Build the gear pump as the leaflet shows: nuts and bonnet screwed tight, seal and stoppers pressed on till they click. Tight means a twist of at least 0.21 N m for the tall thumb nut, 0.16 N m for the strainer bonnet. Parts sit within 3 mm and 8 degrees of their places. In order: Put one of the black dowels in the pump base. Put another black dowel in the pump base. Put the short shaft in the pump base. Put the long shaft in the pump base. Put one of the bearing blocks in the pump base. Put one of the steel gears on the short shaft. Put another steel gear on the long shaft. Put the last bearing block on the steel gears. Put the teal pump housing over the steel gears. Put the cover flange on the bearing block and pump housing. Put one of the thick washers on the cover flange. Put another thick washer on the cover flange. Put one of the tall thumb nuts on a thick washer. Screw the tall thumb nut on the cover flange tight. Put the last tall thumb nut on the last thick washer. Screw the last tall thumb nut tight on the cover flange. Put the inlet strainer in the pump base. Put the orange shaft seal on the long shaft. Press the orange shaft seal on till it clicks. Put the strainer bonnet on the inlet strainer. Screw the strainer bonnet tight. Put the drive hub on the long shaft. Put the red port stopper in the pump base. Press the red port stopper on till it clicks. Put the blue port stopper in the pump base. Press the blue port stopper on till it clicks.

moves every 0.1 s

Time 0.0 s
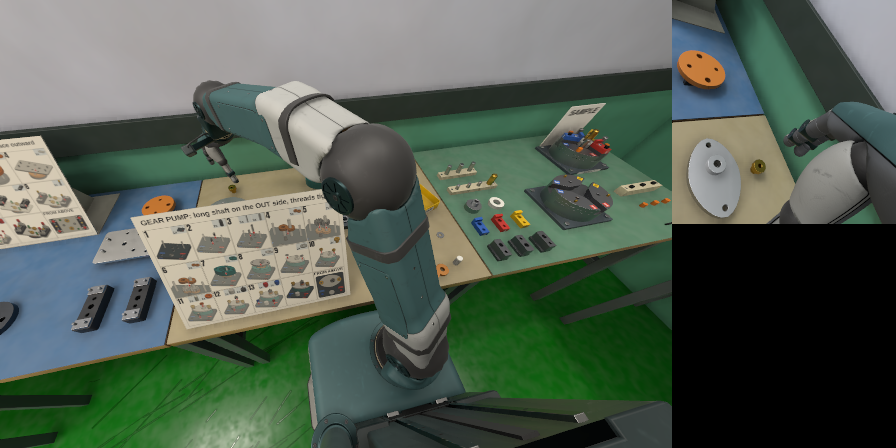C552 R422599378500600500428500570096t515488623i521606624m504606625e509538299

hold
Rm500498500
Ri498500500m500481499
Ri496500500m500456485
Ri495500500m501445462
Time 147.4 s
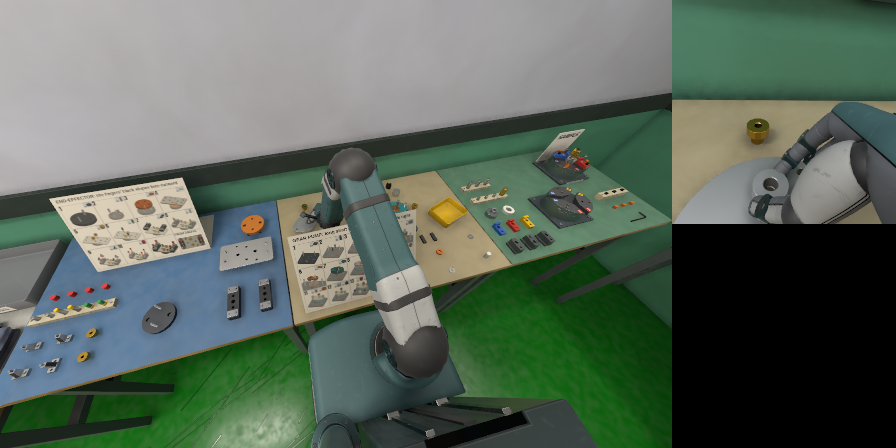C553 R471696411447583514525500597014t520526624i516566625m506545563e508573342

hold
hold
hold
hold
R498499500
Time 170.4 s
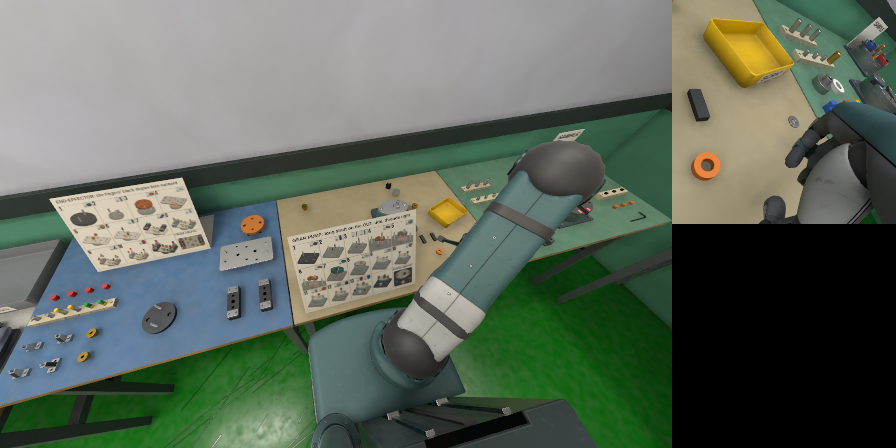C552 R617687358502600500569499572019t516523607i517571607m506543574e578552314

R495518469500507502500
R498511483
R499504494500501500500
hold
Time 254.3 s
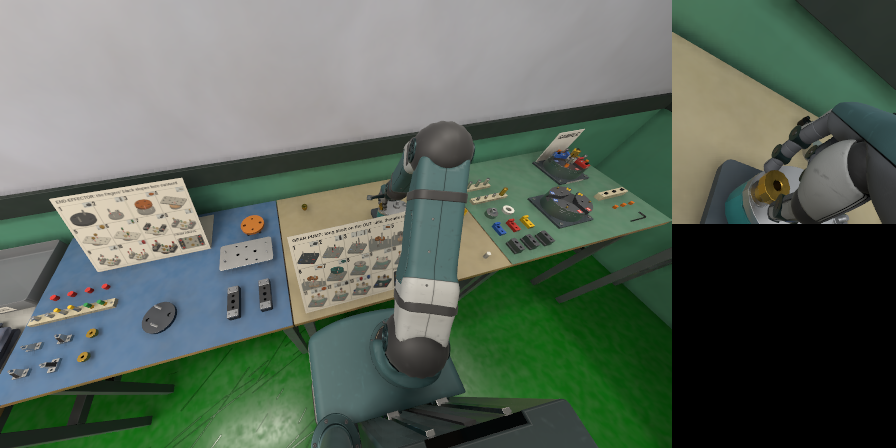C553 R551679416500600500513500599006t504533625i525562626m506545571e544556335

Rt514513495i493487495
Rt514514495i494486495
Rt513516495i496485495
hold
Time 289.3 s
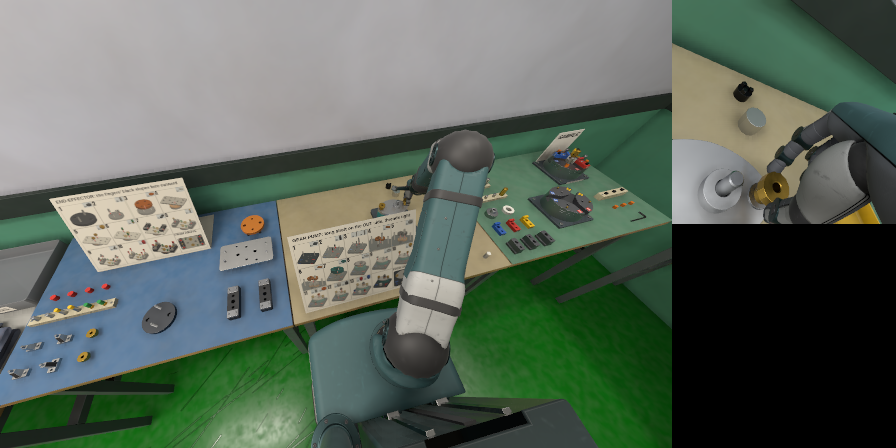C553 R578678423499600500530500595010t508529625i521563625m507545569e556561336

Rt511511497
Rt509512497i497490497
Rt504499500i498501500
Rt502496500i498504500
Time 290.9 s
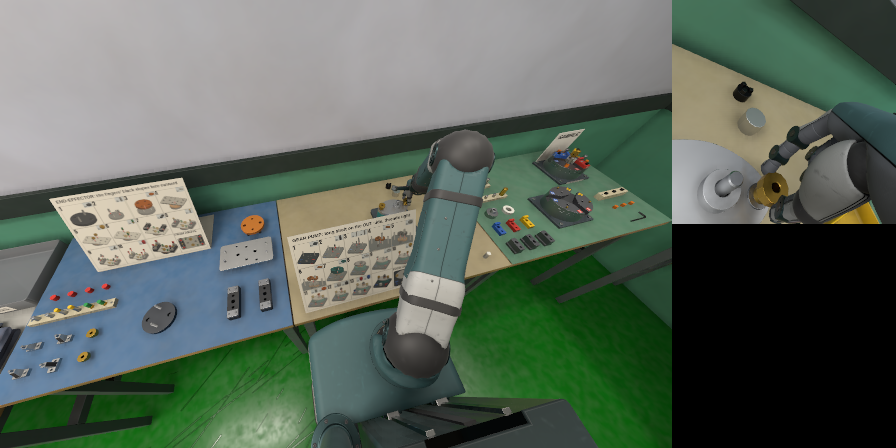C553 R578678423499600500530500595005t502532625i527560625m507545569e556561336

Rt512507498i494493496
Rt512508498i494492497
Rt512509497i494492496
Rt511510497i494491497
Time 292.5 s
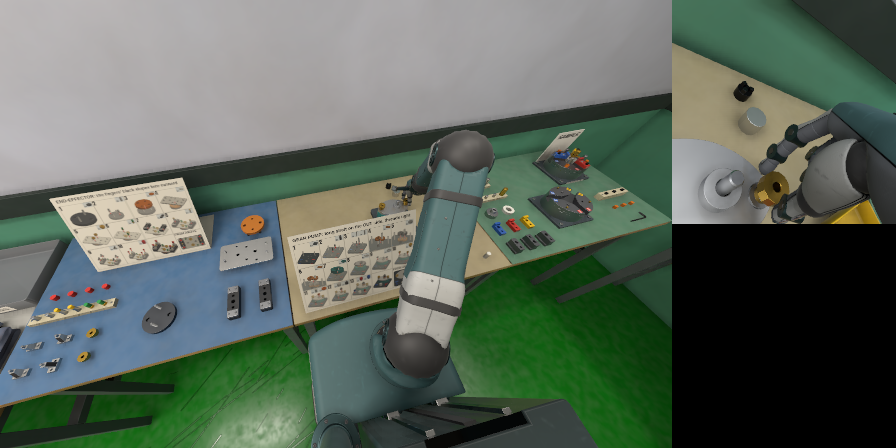C552 R578678422499600500530500595002t500534625i530558625m507545569e556561337

Rt510507499i494492497
Rt510506499
Rt510506499i494493497
Rt511507498i494493497
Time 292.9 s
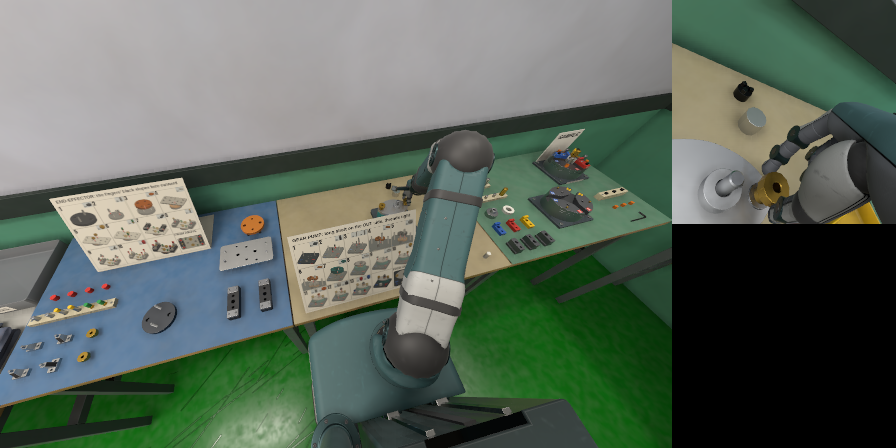C553 R578678423499600500530500595006t503531625i526560625m507545569e556561337

Rt511508498i493493497
Rt512509497i494492496
Rt511510497i494491496
Rt510512497i495490497
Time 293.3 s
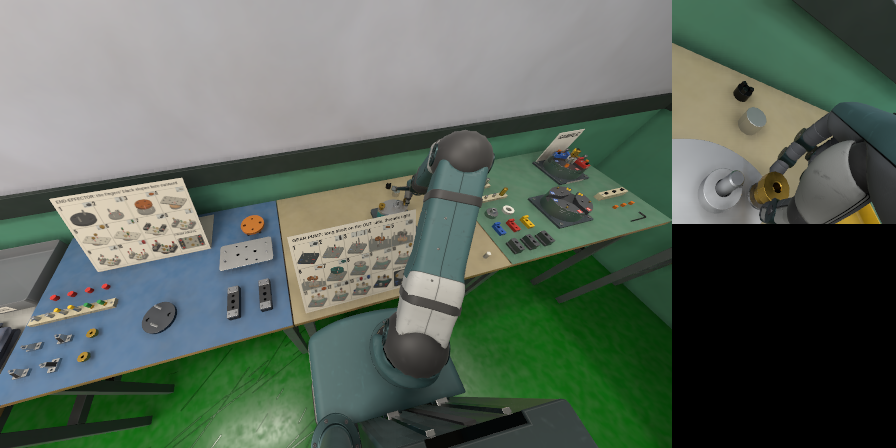C553 R578678423499600500530500595011t511528625i518564625m507545569e556561337

Rt509512497
Rt503499500i498502500
Rt501496500i499505500
Rt500496500i501505500
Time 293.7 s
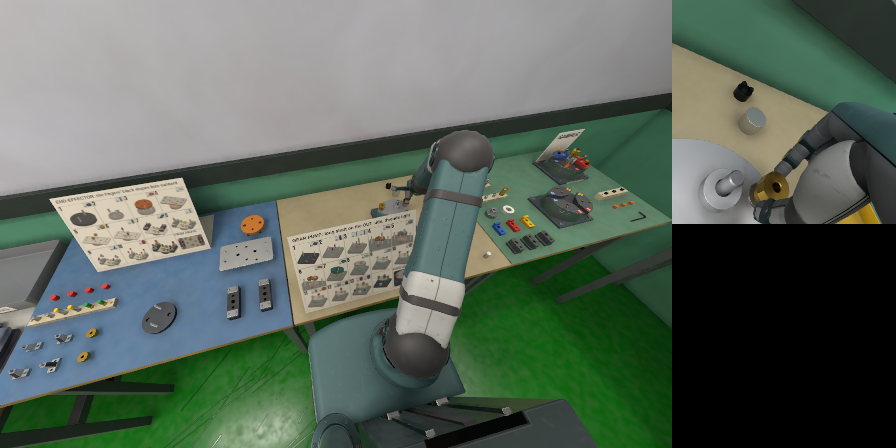C553 R578678423499600500530500595016t515525625i515567625m507545569e556561337

Rt495497500i505503500
Rt488501500i511498500
Rt484506500i514494500
Rt487508500i512492500
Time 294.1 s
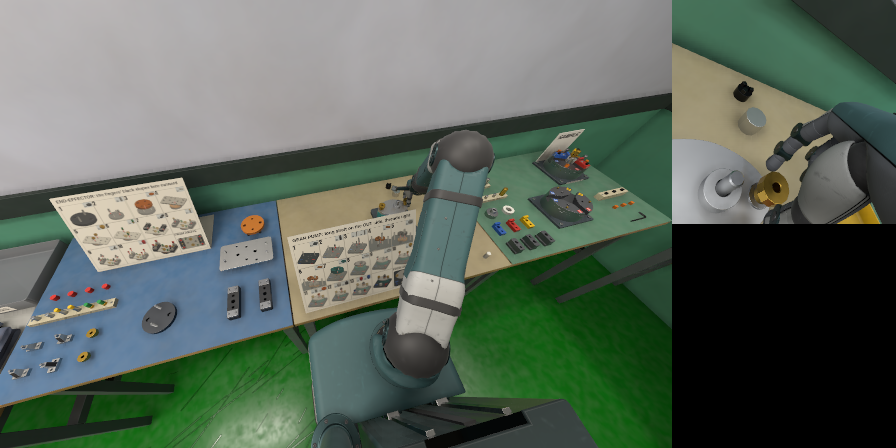C553 R578678423499600500530500595014t501526625i528565626m507545569e556561337

Rt496509499i505492499
Rt505511499i498490498
Rt509512499i493488497
Rt511507500i494491498
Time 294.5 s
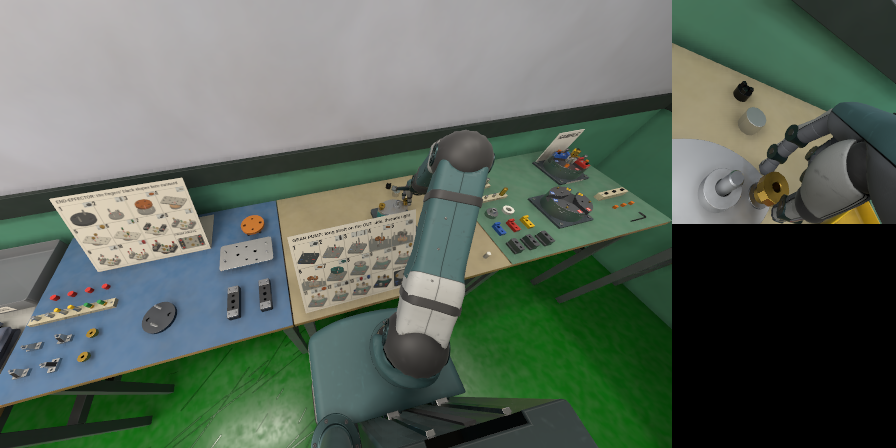C553 R578678423499600500530500595002t501534625i529558625m507545569e556561337

hold
Rt510506499i495493497
Rt510507498i494493496
Rt511508498i493493496
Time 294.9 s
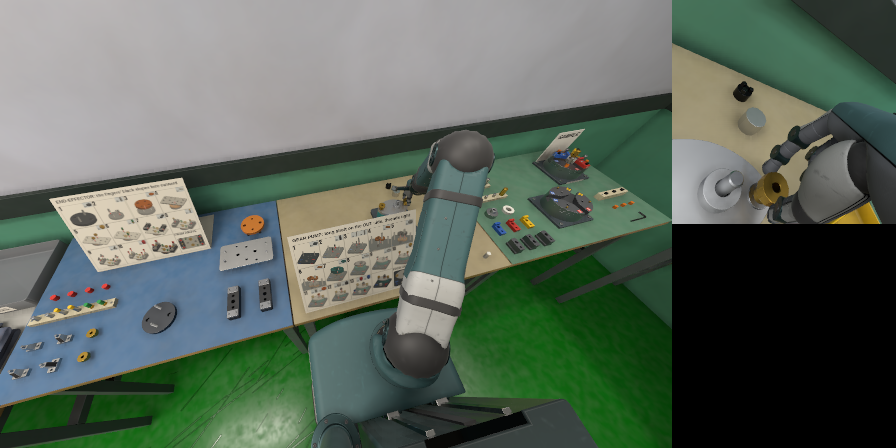C553 R578678423499600500530500595007t504531625i526561625m507545569e556561336

Rt512509497i493492496
Rt512510497i494491497
Rt511511497i494490497
Rt510512497
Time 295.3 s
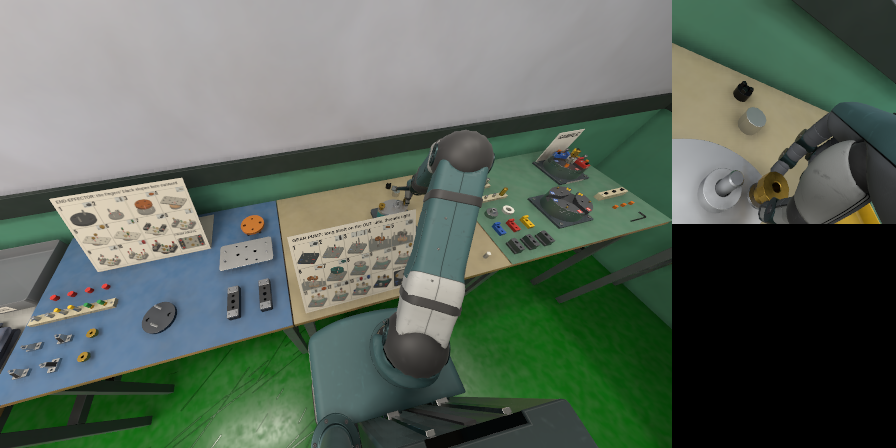C553 R578678423499600500530500595012t512528625i517564625m507545569e556561337

Rt504499500i497501500
Rt502497500i499503500
Rt501495500i500505500
Rt498497500i503503500
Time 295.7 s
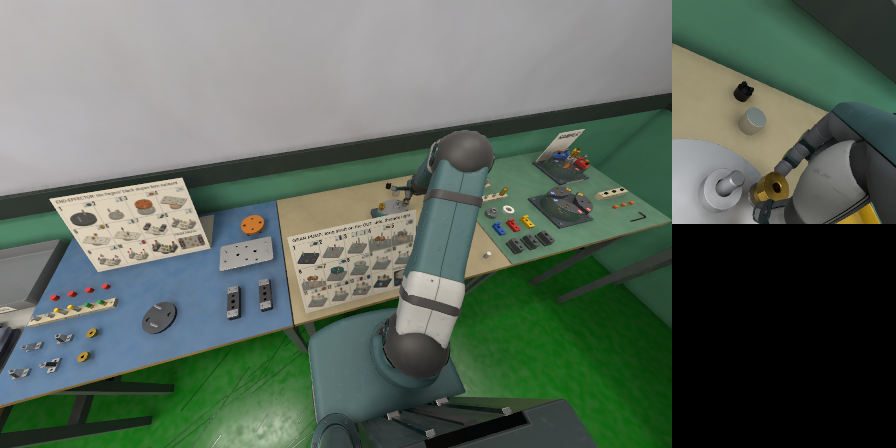C553 R578678423499600500530500595017t515524625i515568625m507545569e556561337

Rt491500500i509501500
Rt485504500i513496500
Rt485508499i514493499
Rt492509499i508492499
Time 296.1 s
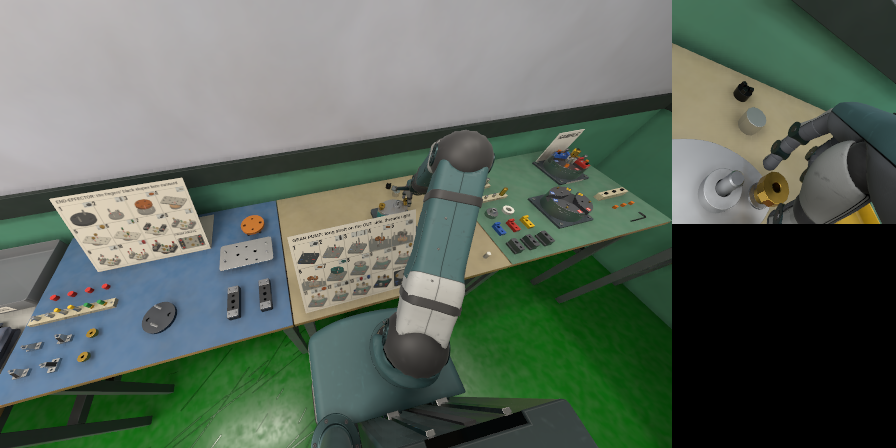C553 R578678423499600500530500595011t499528625i531564625m507545569e556561337

Rt501510500i500491499
Rt508511500i494488498
Rt509511499i493488497
Rt510507499i494492497
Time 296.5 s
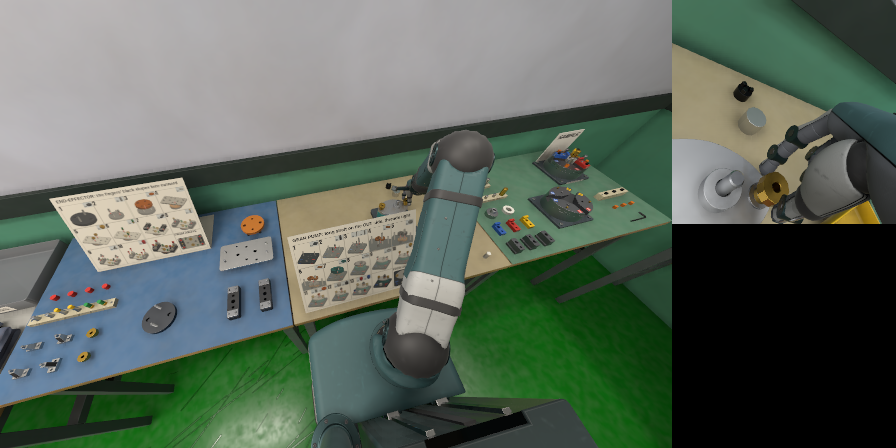C552 R578678423499600500530500595002t500534625i529558625m507545569e556561337

Rt510506499
Rt511507499i494493497
Rt512508498i494493496
Rt512508498i493492497
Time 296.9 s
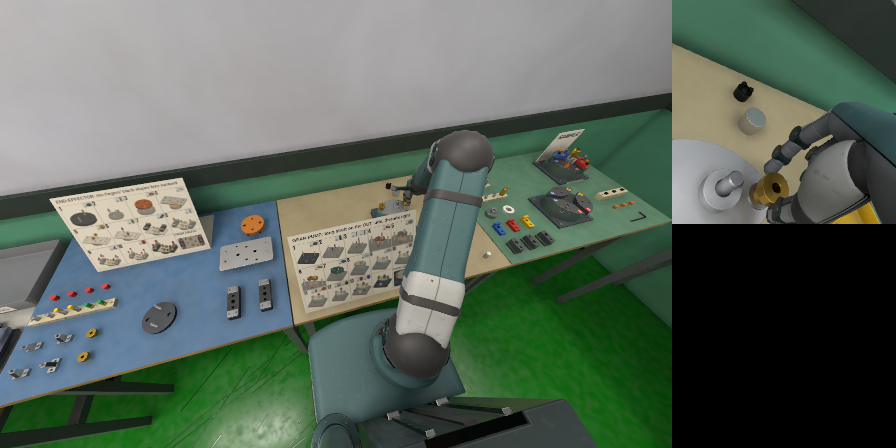C553 R578678423499600500530500595008t505530625i525562625m507545569e556561337

Rt512509497i493492496
Rt511510497i494491497
Rt510512497i496490497
hold
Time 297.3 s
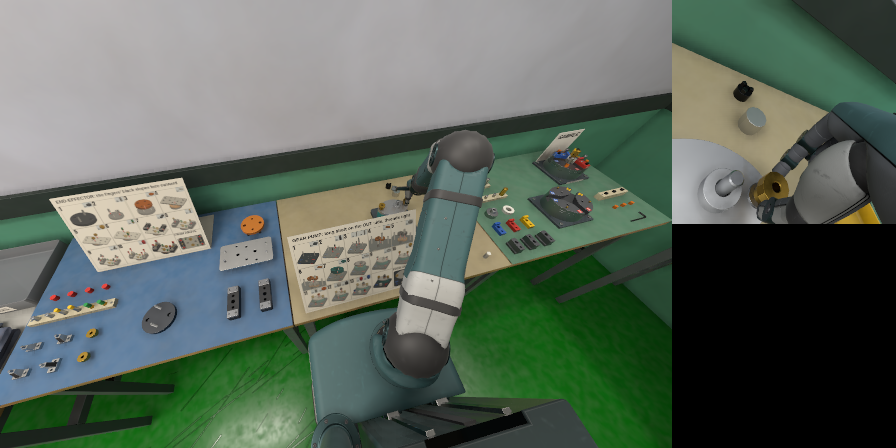C553 R578678423499600500530500595012t513527625i516564625m507545569e556561337

Rt502498500i498502500
Rt501495500i499505500
Rt499495500i501505500
Rt494498500i506502500
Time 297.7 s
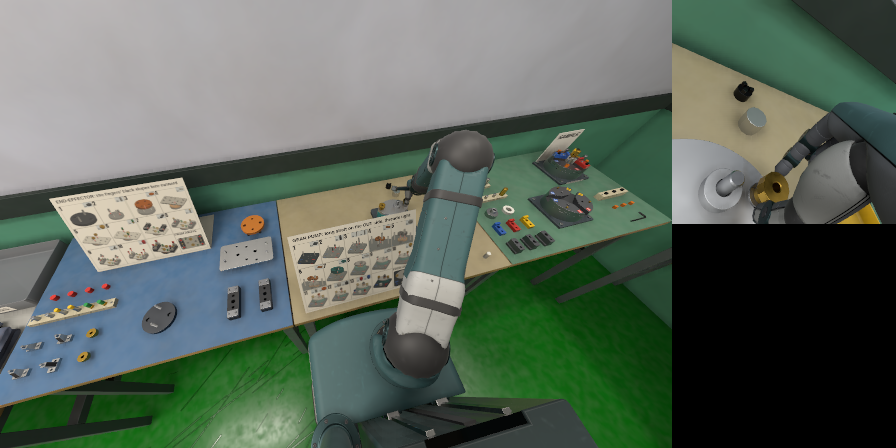C553 R578678423499600500530500595018t514523625i516569625m507545569e556561337

Rt487503500i512498500
Rt485507500i515493500
Rt489509499i511492499
Rt497509499i503491499
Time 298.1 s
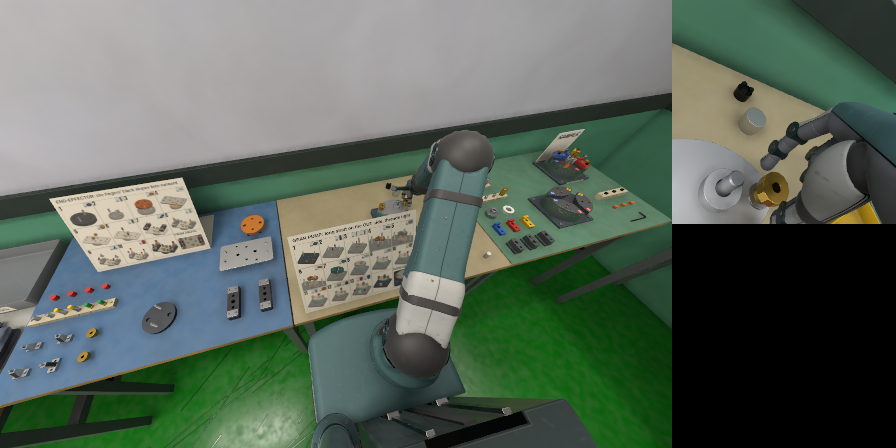C553 R578678423499600500530500595008t498530625i532562625m507545569e556561337

Rt506511499i496490498
Rt509512499i493488497
Rt510507500i494492498
Rt510506500
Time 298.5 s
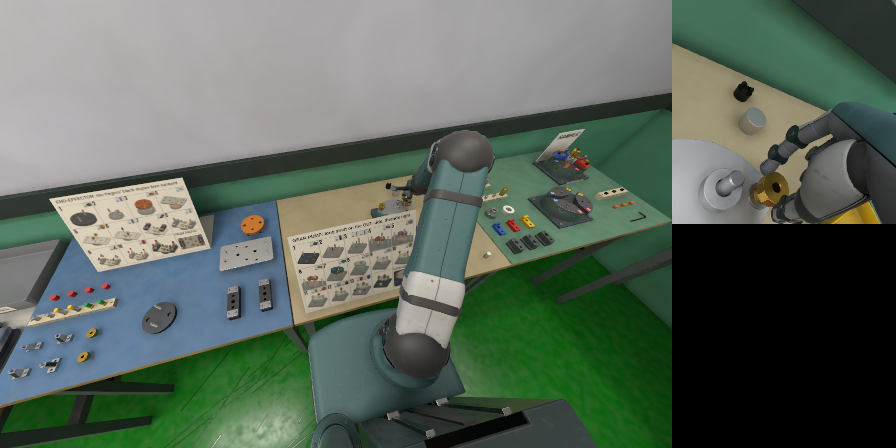C552 R578678423499600500530500595003t501533625i528559625m507545569e556561337

Rt511506499i494493497
Rt511507498i494492496
Rt512508498i494492496
Rt512509497i494492496
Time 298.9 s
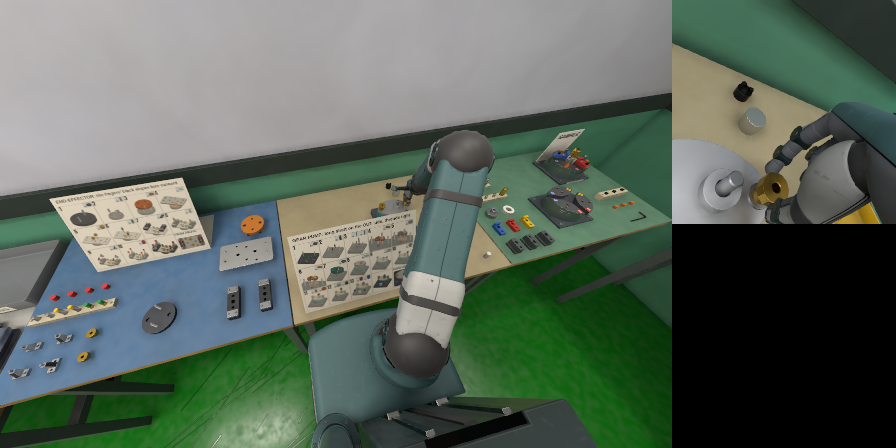C553 R578678423499600500530500595009t506529625i524562625m507545569e556561336

Rt512510497i494491497
Rt511511497i495490497
Rt509512497i496489497
Rt504499500i497501500
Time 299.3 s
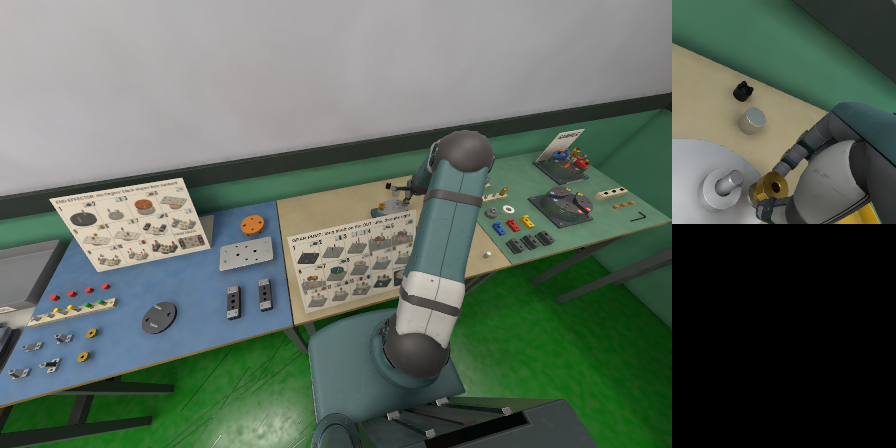C552 R578678423499600500530500595012t514527625i516565625m507545569e556561337

Rt502496500i499504500
Rt500495500i500505500
Rt496497500i504503500
Rt490501500i510499500
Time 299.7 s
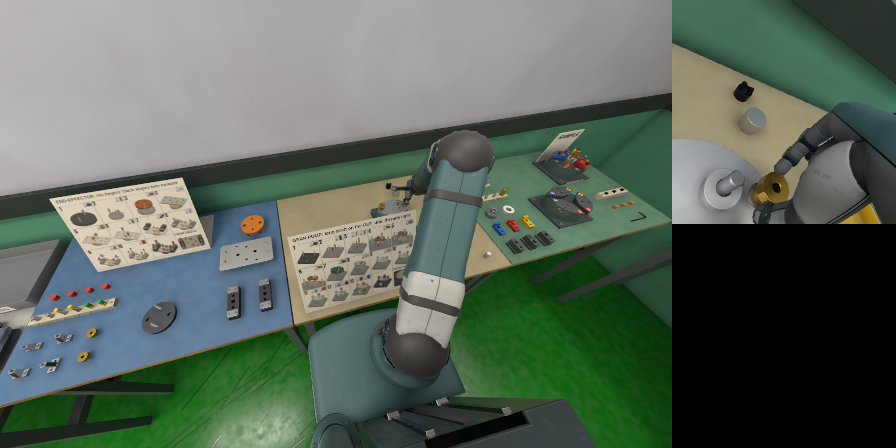C553 R578678423499600500530500595019t513523625i518569626m507545569e556561337

Rt485505500i514495500
Rt486508499i513493499
Rt493509499i506492499
Rt502511499i498490498
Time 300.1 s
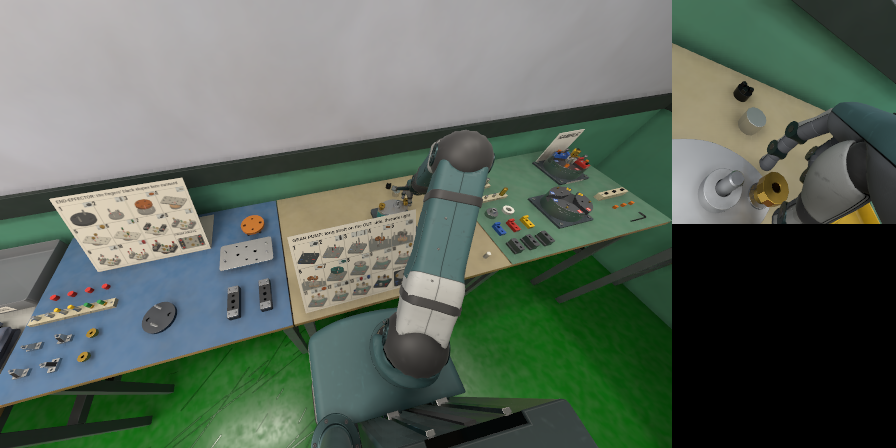C553 R578678423499600500530500595006t498531624i531561625m507545569e556561337

Rt509512499i494488497
Rt511508500i494491498
hold
Rt510506500i494493498
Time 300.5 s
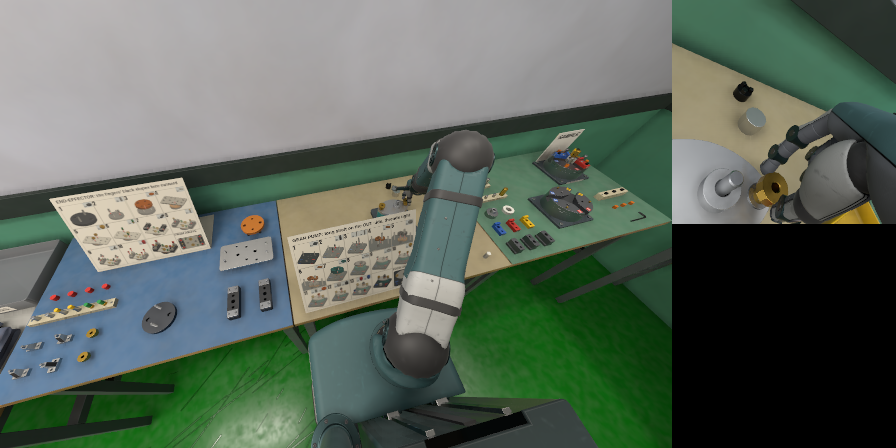C552 R578678423499600500530500595004t502533625i528559625m507545569e556561337

R500501500t511506499i494492497
Rt511507498i493492496
Rt512508497i493492496
Rt512510497i494491496
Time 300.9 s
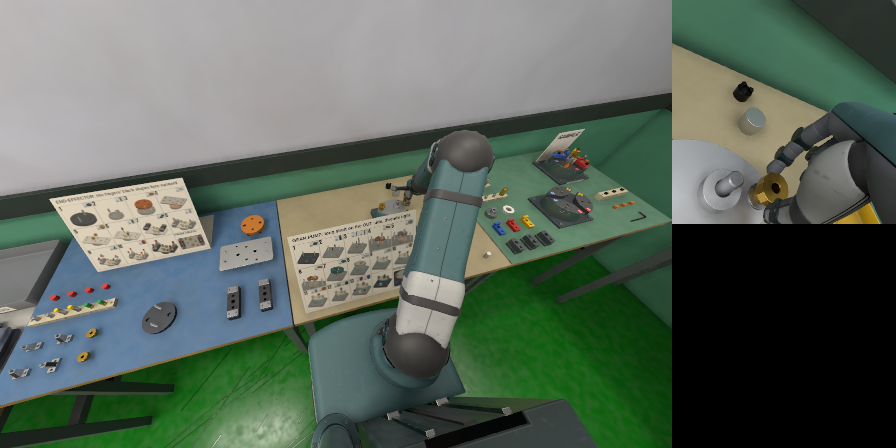C553 R578678423499600500530500595010t507528625i521563625m507545569e556561337

Rt511511497i495490497
Rt510512497i497490497
Rt504500500i496501500
Rt502497500i498503500
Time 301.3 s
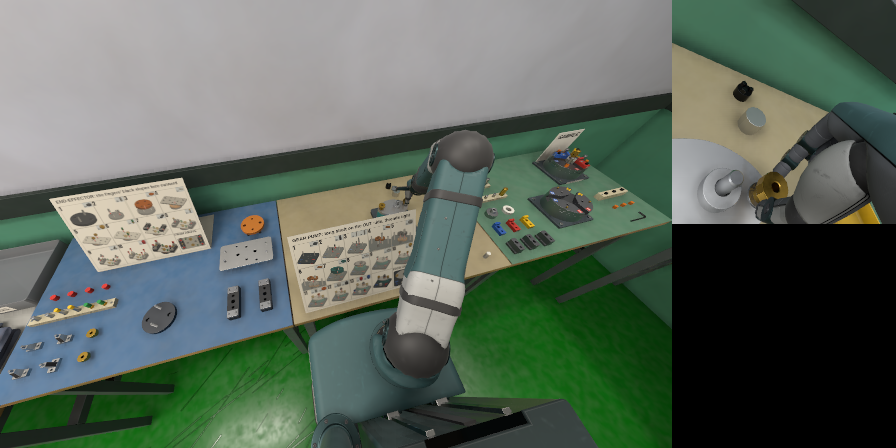C552 R578678423499600500530500595013t514527625i515565626m507545569e556561337

Rt501495500i499505500
Rt499497500i502503500
Rt493499500i508501500
Rt487504500i513497500
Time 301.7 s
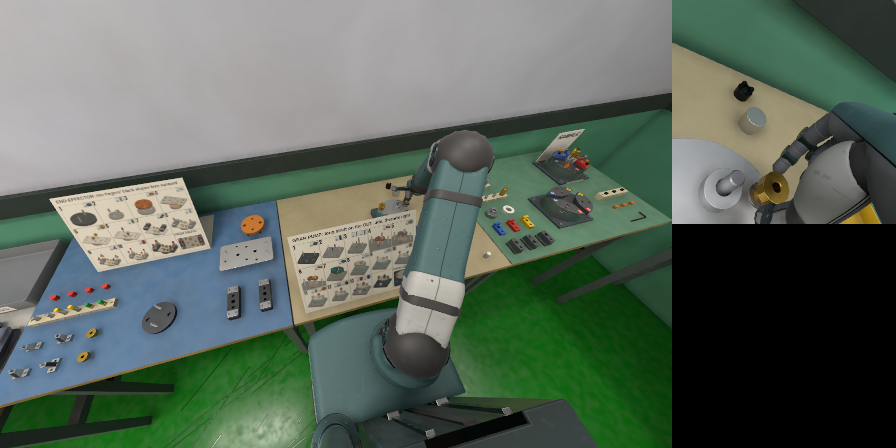C553 R578678422499600500530500595018t510523625i520568626m507545569e556561337

Rt485507500i514493500
Rt490508499i509492499
Rt499510499i501491499
Rt507512499i495489498
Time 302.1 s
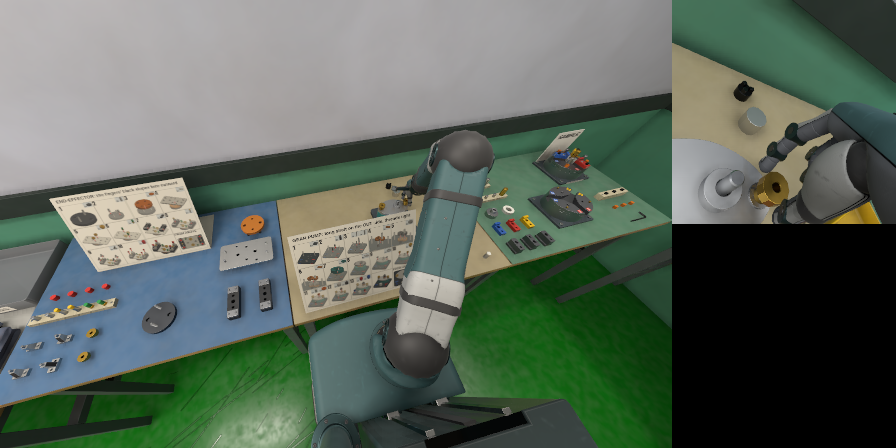C553 R578678423499600500530500595004t499533625i531559625m507545569e556561337

Rt510512499i493488497
Rt510507500i494492497
Rt510507499
Rt511507499i495492497
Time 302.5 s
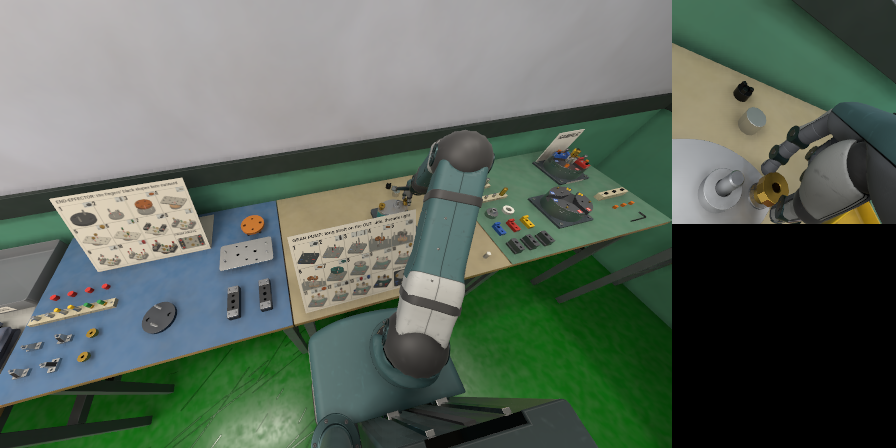C553 R578678423499600500530500595005t502532625i528560625m507545569e556561337

Rt511507498i494492496
Rt512508498i493492496
Rt513509497i493492496
Rt513510497i494491496
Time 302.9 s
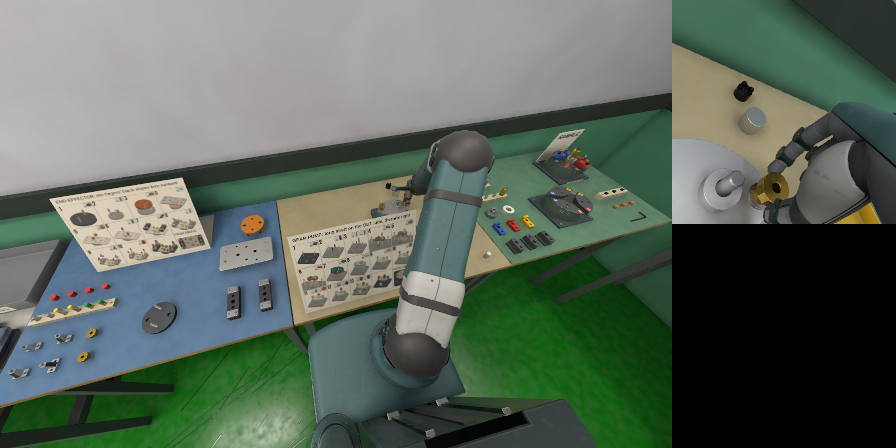C553 R578678423499600500530500595011t508528625i521563625m507545569e556561337

Ri495490497
Rt509512497
Rt503499500i498501500
Rt501496500i499504500
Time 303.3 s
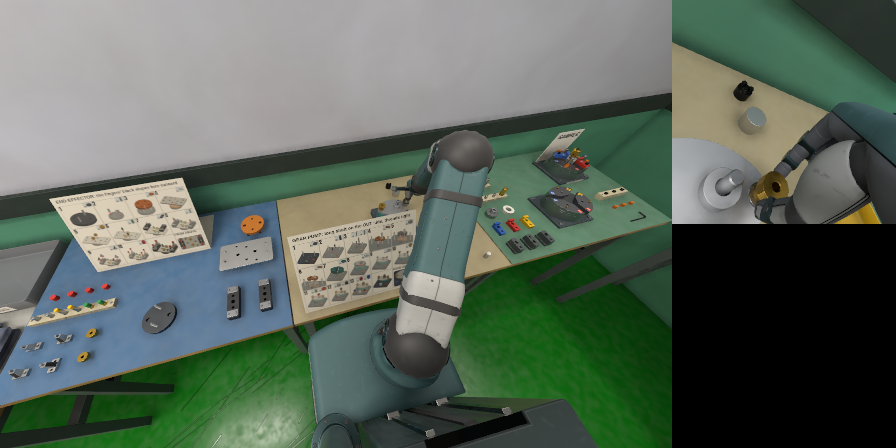C553 R578678423499600500530500595014t514526625i515566625m507545569e556561337

Rt500495500i501505500
Rt495497500i505503500
Rt489501500i511499500
Rt485506500i514494500
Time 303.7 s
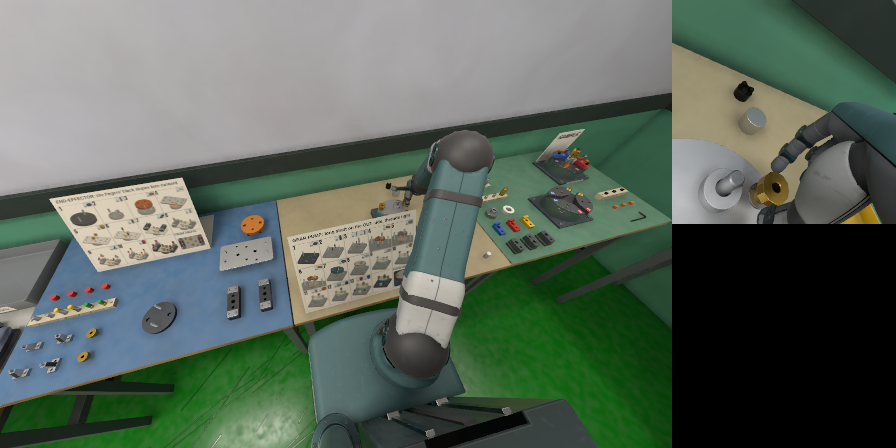C553 R578678423499600500530500595018t507524625i523568625m507545569e556561337

Rt487508500i512492500
Rt495509499i505491499
Rt504511499i497490498
Rt509513499i493488497
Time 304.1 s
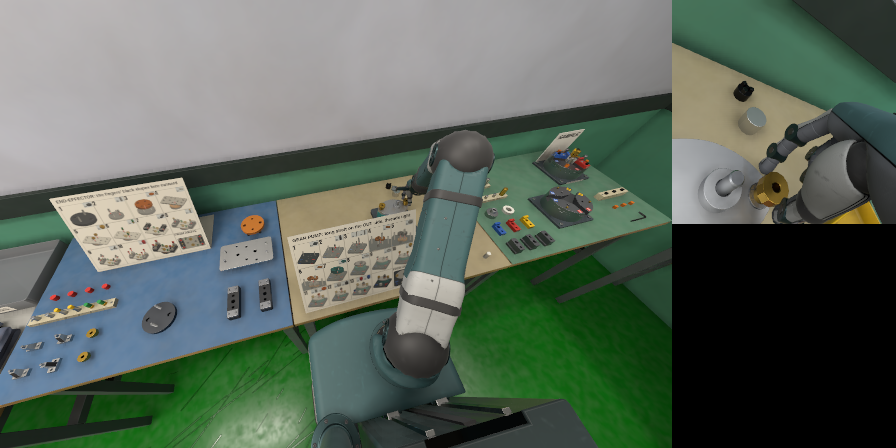C553 R578678423499600500530500595003t500533624i530558625m507545569e556561337

Rt511507500i494491498
Ri495492498
Ri495492497
Rt511507498i494492496
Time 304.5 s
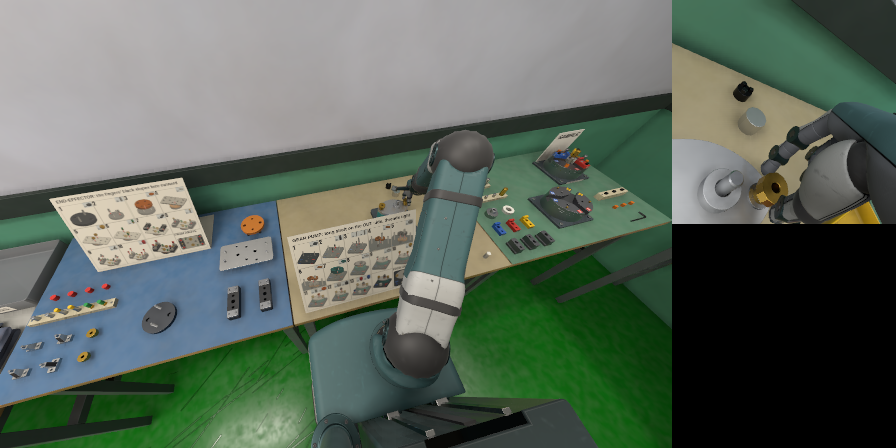C552 R578678423499600500530500595005t502532625i527559626m507545569e556561337

Rt512507498i493493496
Rt513508497i493492496
Rt513509497i494491496
Rt512511497i495490497
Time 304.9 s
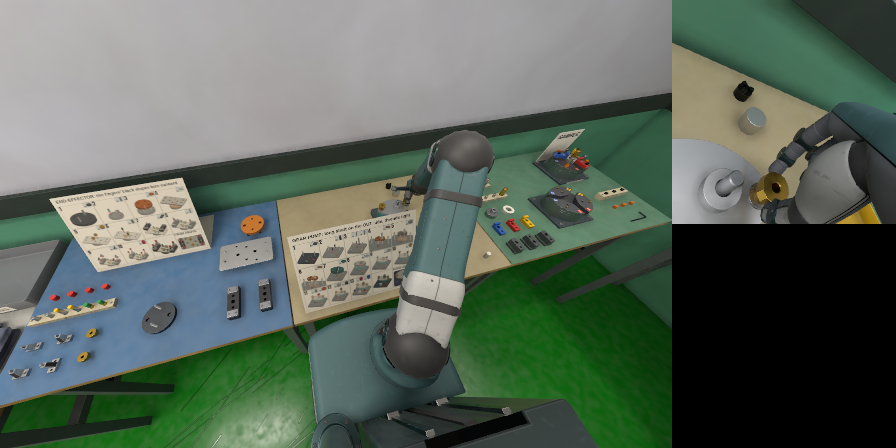C553 R578678423499600500530500595011t510528625i520564625m507545569e556561337

Ri496490497
Rt504500500i496501500
Rt502497500i498503500
Rt501495500i500505500
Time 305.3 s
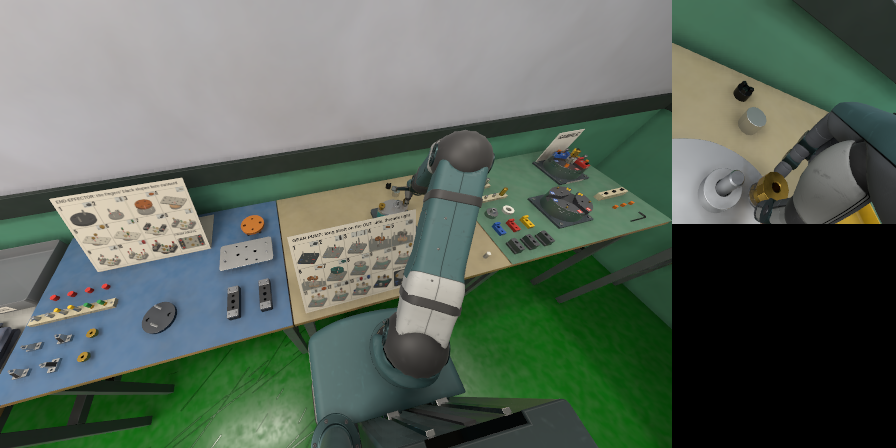C553 R578678423499600500530500595015t514525625i515567625m507545569e556561337

Rt498497500i503503500
Rt491500500i509500500
Rt485505500i513496500
Rt485508500i514493500
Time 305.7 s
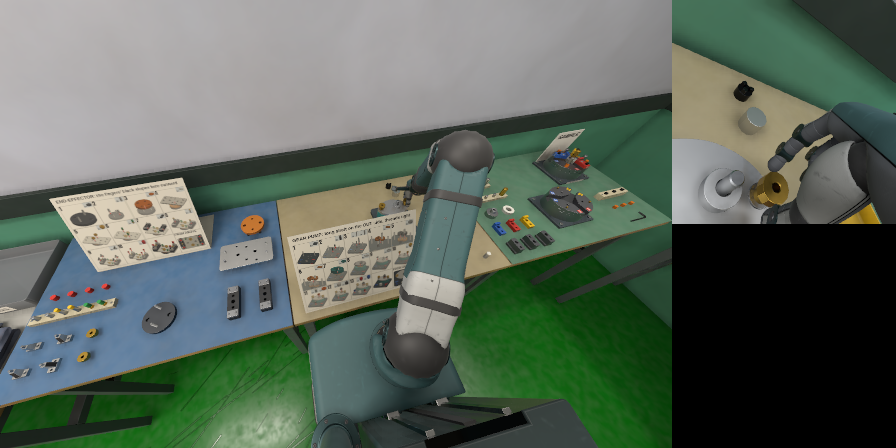C553 R578678423499600500530500595015t503525625i526566626m507545569e556561337

Rt492508499i508492499
Rt501510499i500491498
Rt508512499i494489497
Rt509511499i493489497
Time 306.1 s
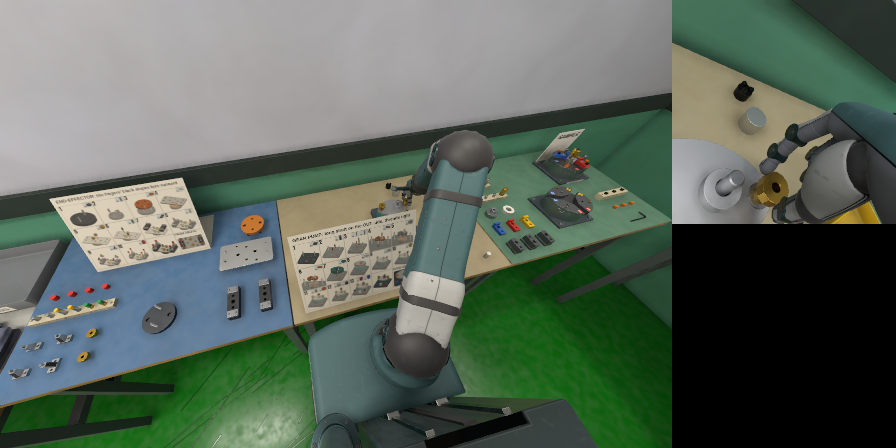C553 R578678423499600500530500595003t500534625i529558625m507545569e556561337

Rt510507500i495492498
Rt510506500i495492498
Rt511506499i494493497
Rt511507498i493493496
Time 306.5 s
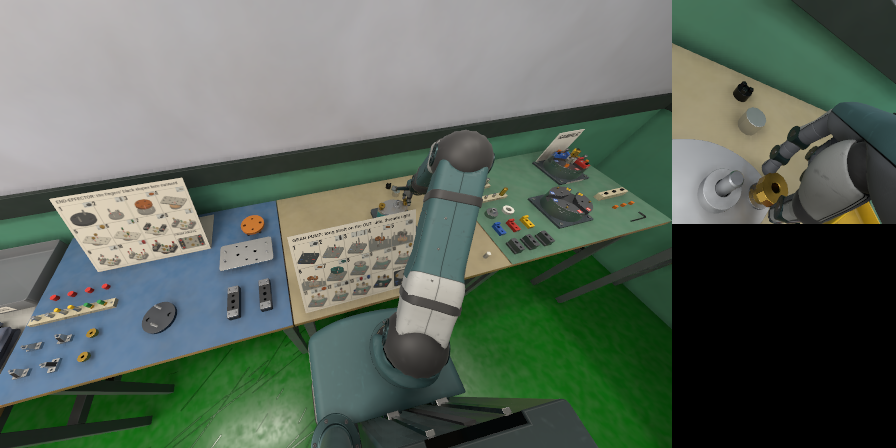C553 R578678423499600500530500595006t503531625i526560625m507545569e556561337

Rt512508497i493492496
Rt513509497i494492496
Rt512510497i494491497
Rt511512497
